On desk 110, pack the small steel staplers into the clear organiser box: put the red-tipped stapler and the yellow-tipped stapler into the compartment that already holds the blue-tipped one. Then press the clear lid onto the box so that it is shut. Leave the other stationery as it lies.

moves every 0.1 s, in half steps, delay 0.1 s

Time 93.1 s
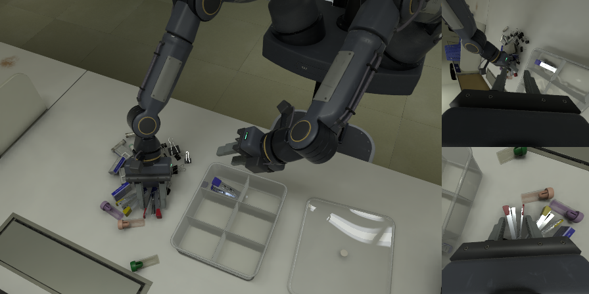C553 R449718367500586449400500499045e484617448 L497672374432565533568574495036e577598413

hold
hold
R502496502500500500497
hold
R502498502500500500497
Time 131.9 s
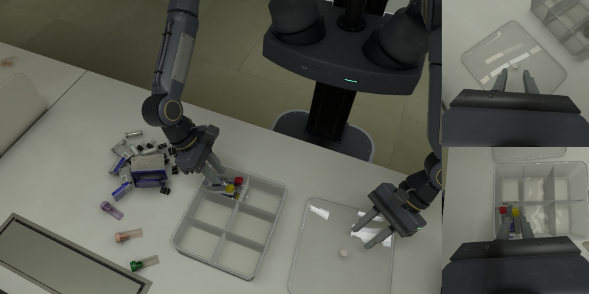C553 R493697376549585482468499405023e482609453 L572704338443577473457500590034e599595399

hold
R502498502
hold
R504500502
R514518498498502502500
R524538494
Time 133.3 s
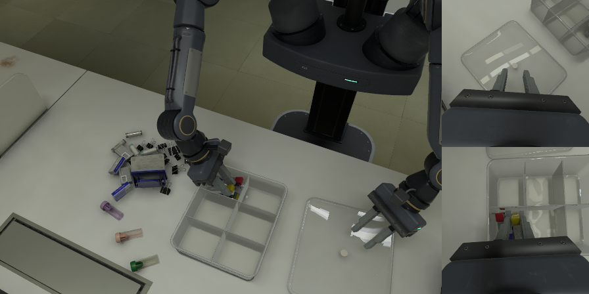C553 R499707374548585481466498406023e483613450 L572704338443577473457500590034e599595399

hold
hold
hold
R502498502498500500494
R502498502498500500494
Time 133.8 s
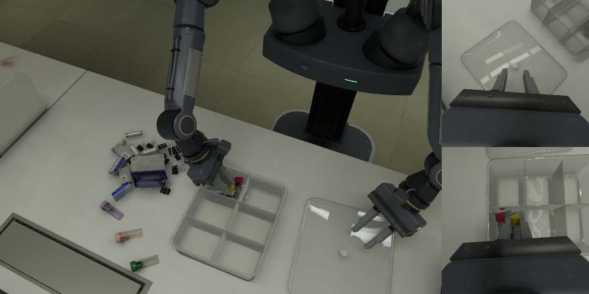C553 R499707374548585480466498406018e483613450 L572704338443577473457500590034e599595399

hold
R500500502500500500494
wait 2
R502496500494502504500
R504494498488504508500
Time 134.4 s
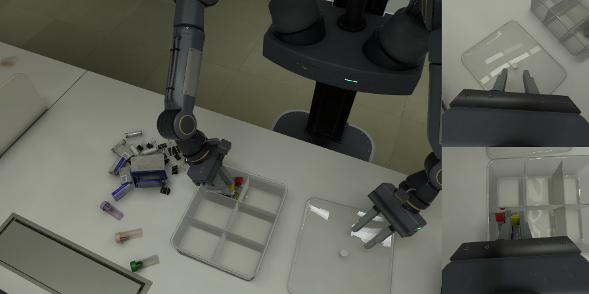C553 R499707374547586479466496406017e483613450 L572705338443577473457500590034e599595399

R506498498490504512500
R508504498498502516500 L502498502
R508510496504500518500
R508510498508500518500
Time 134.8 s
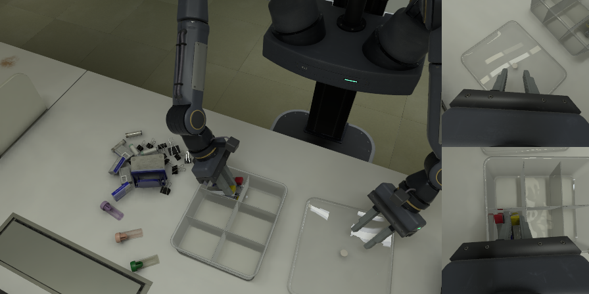C553 R500708373539588475465489407017e484609451 L572704338443577473457500590034e599595399

R506510500512500512500
R504506500514502504510
R502504502510500500504
R500496502
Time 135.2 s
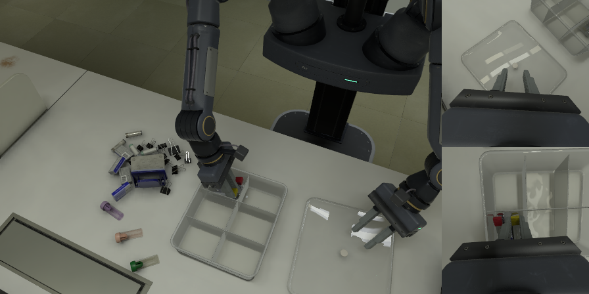C553 R501710372533593482465495407017e490608446 L572705338443577473457500590034e599595399

R494478506500500500500
R486460508
R480444512
R478436514500500500529e488470528
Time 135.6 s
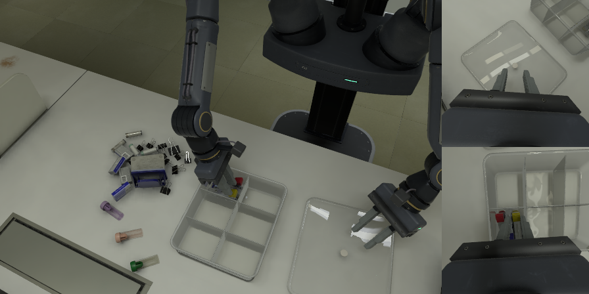C553 R499705373533593483465496406021e490606447 L572705338443577473457500590034e599595399

R470434522498506496500e480468538
R456434532496512492500
R442444546490522488500
R432454557488530482500
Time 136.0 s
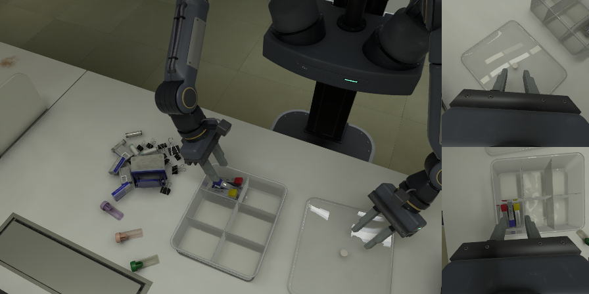C553 R492691378536591479459495409047e487598455 L572705338443577473457500590034e599595399

R429464563486534480500
R425464563486536478500
R425464563486536478500
R425464563486536478500
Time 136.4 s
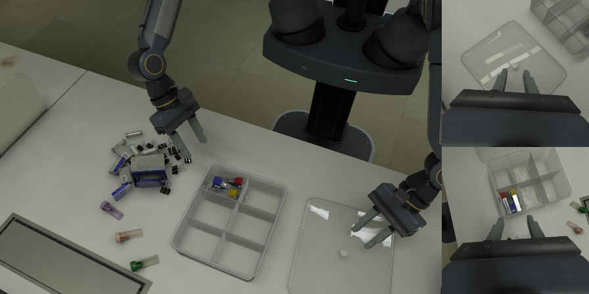C553 R477684391540583461438494422050e478592473 L572704338443577473457500590034e599595399

R426462561486536480500
R428464561486536480500
R432466557486534482500
R442472548488528484500
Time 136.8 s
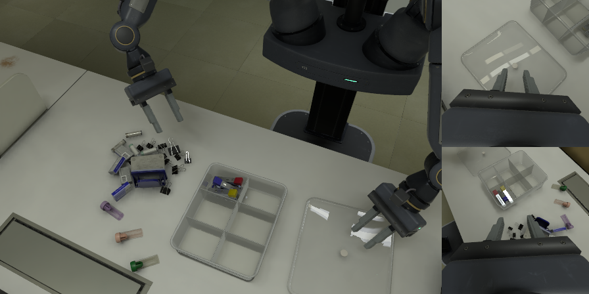C553 R459676404538571441417498444050e472590493 L572704338443577473457500590034e599595399

R464480530492516490500
R488492512498506496500
R502498500
R504498500500500500500
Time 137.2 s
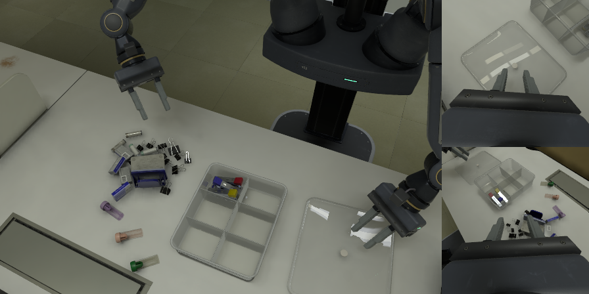C553 R455674408537567436413500450050e472589497 L572705338443577473457500590034e599595399

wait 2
R502498500
hold
L494506496
L478522490
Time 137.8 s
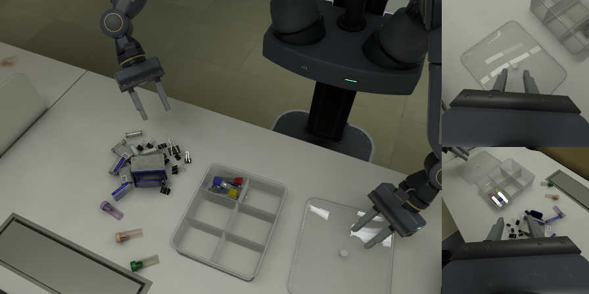C553 R454674408537567435413500450050e472589498 L572705338443577473457500590034e598595399

L468534486e474538490
L468536486
L474530488
L482526490
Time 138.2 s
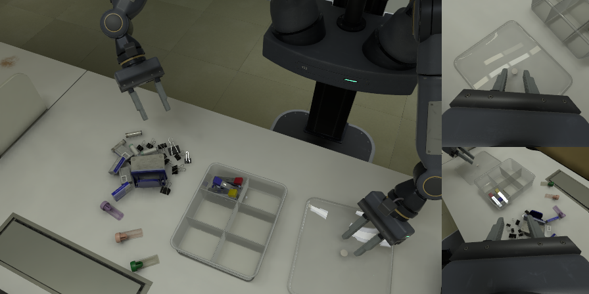C553 R454674408537567436413500450050e472589497 L566711335443577473457500590034e594603397

L490522494
L496518498
L500512502
hold
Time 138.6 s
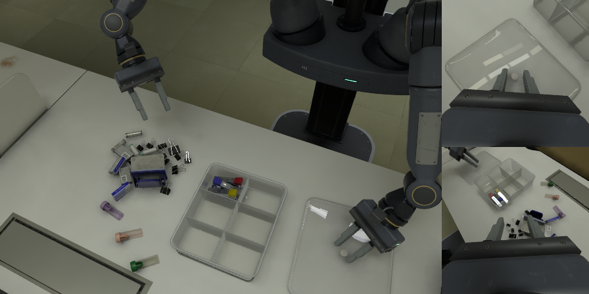C553 R455674408537567435413500450050e472589498 L563715334443577473457500590034e594606396

hold
hold
L502502502500500498466
hold
hold
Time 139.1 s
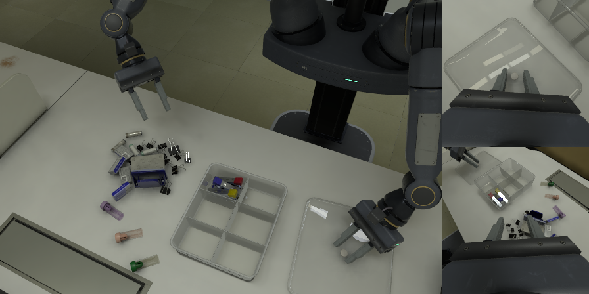C553 R454674408537567435413500450050e472589497 L563716334443578473457500590034e593606396

hold
hold
hold
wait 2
L502476502
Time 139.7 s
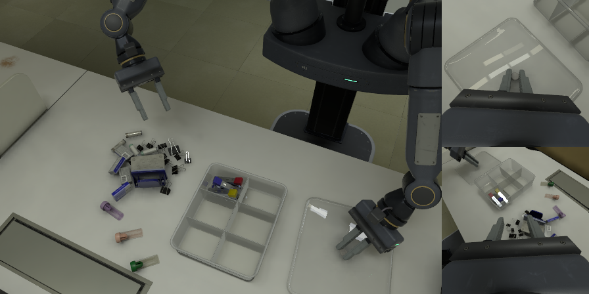C553 R455674408537567435413500450050e472589497 L563716334443578473457500590016e593606396

L502448502
L502424500e500452526
L500424502e498454528
L492426504e496456532
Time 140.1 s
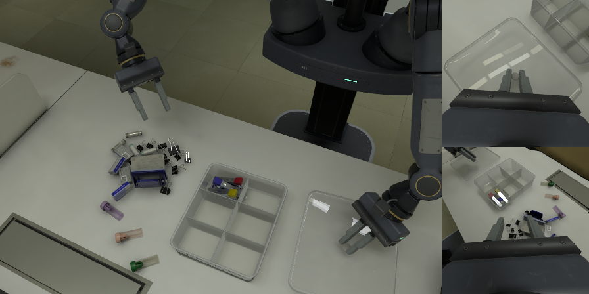C553 R455674408537567435413500450050e472589498 L564705334444578472457501590016e594600399

L476432508e490462532
L446450518e476476534
L418470527500502502500e462488534
L402488533500504502500e454504532
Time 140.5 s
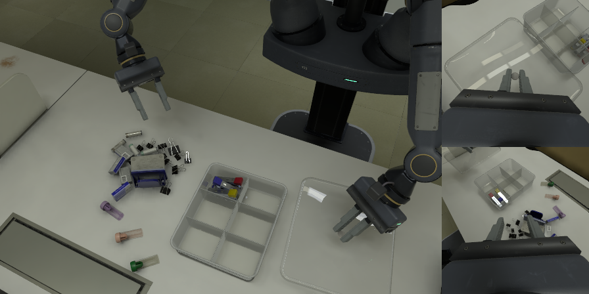C553 R455674408537567435413500450050e472589498 L556694337443578473457500590016e592591406

L396494533500504500500
L394496535500504500500
L396496533
L398496533500504502500e448522532
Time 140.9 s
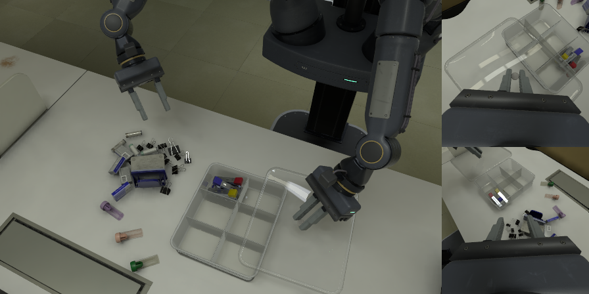C553 R454674408537567435413500450050e472589498 L534693343443578474459500591016e582592413

L396496535
L396496535498504500500
L396498535498504500500
L406500531
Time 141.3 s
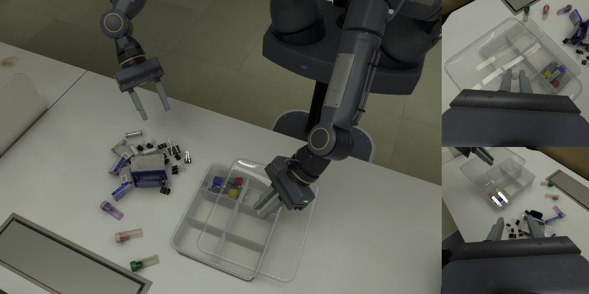C553 R454674408537567435413500450050e472589497 L512693350442578476462500592016e572597420

L418506527500502502500
L450522516500502502500e472542510
L480532508
L500524502
